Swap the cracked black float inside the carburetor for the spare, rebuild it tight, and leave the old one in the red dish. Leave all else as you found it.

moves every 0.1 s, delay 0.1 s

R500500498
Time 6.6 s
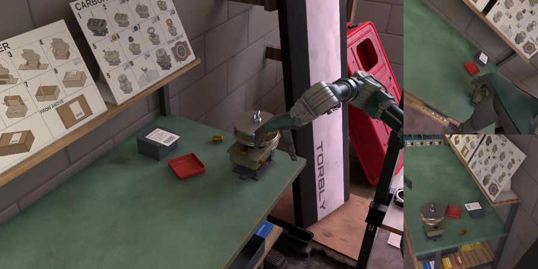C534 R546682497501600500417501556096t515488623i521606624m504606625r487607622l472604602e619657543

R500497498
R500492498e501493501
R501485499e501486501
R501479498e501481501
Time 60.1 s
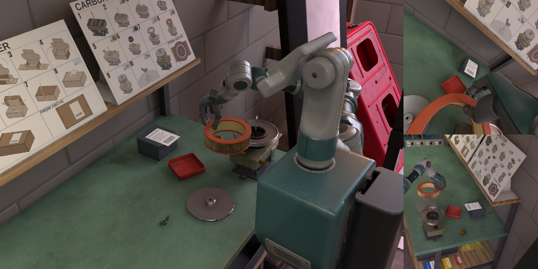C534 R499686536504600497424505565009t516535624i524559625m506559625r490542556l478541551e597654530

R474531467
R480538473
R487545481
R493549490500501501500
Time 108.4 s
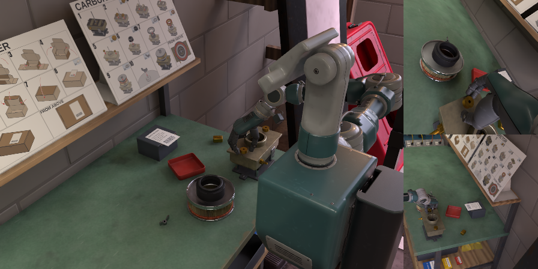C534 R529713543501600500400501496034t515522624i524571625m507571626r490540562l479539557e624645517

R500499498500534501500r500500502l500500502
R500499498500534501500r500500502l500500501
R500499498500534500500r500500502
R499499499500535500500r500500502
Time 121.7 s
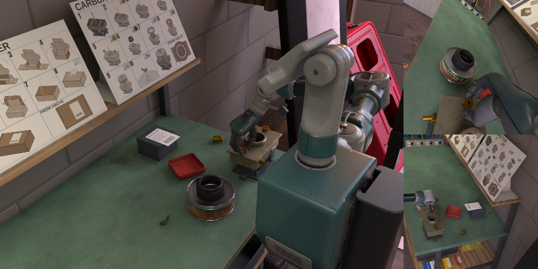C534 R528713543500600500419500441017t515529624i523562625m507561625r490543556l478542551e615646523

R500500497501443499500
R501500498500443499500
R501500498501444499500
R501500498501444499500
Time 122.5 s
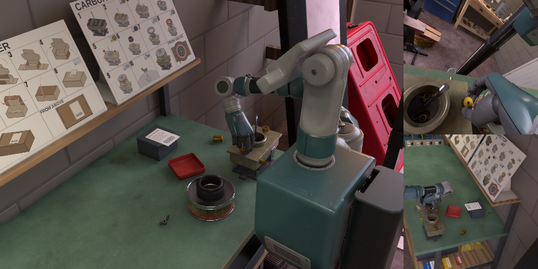C534 R528712543500600499545500411017t516529624i524562625m506560625r490543556l478542551e585648532

R500500498501512500500t500518494i499492497
R500500498500525500500t500508498i499496499m500497499
R501500498500539501500t500499500i499500500m501500500
R500500498500550501500t501499500i500501500m500501500
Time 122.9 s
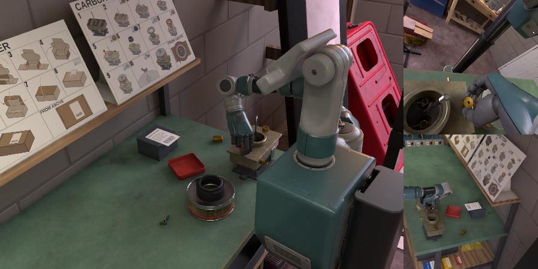C534 R528712543500600500529500404017t515529624i524562625m506560625r490543556l478542551e588649532

R501500498500555501500t501499500i500502500m500502500e541497489
R501500499500556501500t501499500i500503500m500502500
R501499499500557501500t501498500i500504500m500504500
R501499499499556501500t500495500i500506500m500508500r500498504l501499504
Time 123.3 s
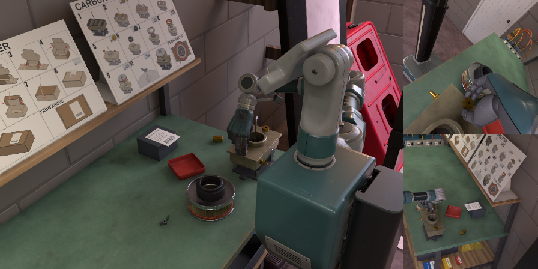C534 R528713543500600501453501412022t515526624i524564625m506563625r490543556l478542551e605648527

R500498499500553501500t500497500l500499503
R500499499500551501500r500498507l501498506
R499499499501545502500i500502500r500500504l500500503
R500499499501538502500r500500504l500500503
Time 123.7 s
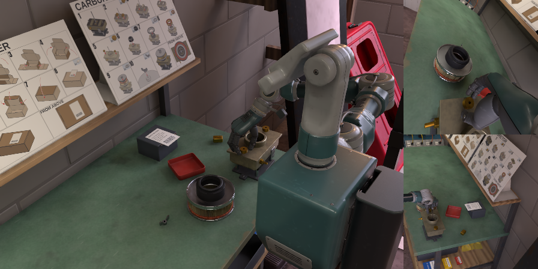C534 R528713543501600500404501473033t515523624i524570625m506571625r490541560l478540555e622646519

R500499498500535501500l500500502
R500499498500534501500r500500502
R499499498500534501500r500500502
R499498498500534500500l501500501
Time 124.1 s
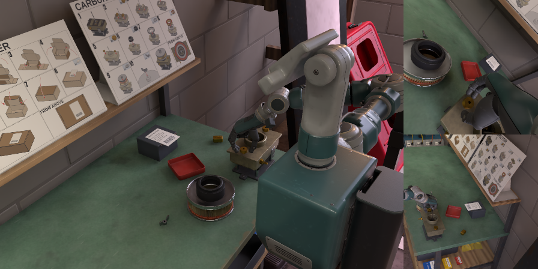C534 R528713543500600500404500527034t515522624i524571625m506571625r490541564l478540558e628645514

R500498499500535500500r500499501
R500499499500538501500
R500499499500542501500l500499501
R499499499500546500500
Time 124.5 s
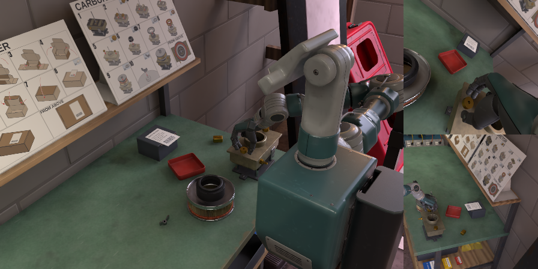C534 R528713543500600500431500572034t515522624i524571625m506571625r490540566l479540559e626645515

R499499499500551500500e462507525
R499500499499555500500
R500499499499557500500e449505524
R501500498499557500500
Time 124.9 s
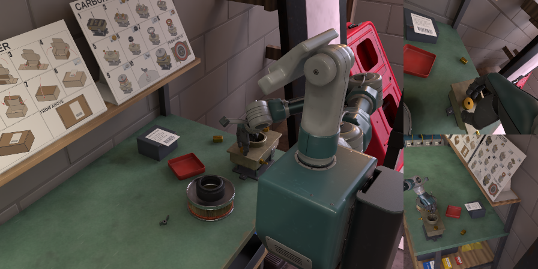C534 R528712544499600500499500600034t515522624i524571625m506571625r490540566l478539560e611648525

R501499498499557499500
R502500497498557499500e458507510
R501500497498556499500e462494508
R500499498499544499500e473487506
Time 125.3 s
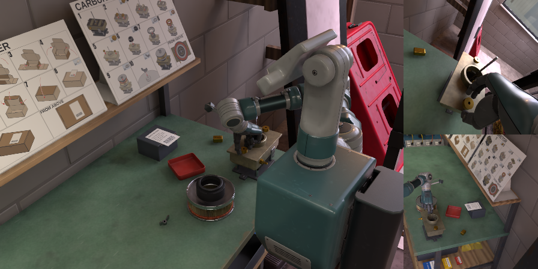C534 R529712544499600501574500567033t515522624i524571625m506571625r490540566l478539560e591651531

R500498498499522499500
hold
hold
hold
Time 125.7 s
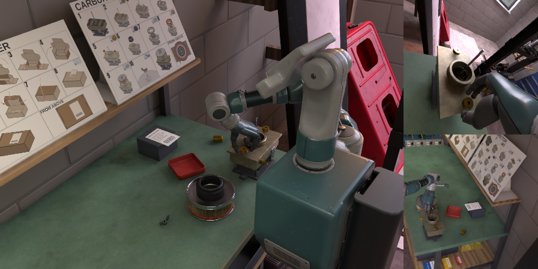C534 R529712544500600500595500533033t515522624i524571625m506571625r490540566l478539560e584648533

Rt500505500i500496500m500495500
R499500499500499500500e499496501
Rm500495500e499494500
Rt500504500i500496500m500495500
